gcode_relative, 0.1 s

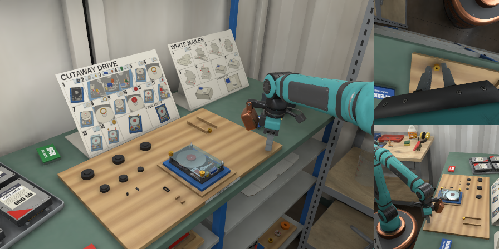R 456 -350 38, 0 0 -100, -27 96 0, 25. Base. Camera 170 556 647, 50 -71 -51, -81 -58 1

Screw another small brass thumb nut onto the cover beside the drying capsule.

G91 G1 X-0.4 Y0.0 Z-1.3
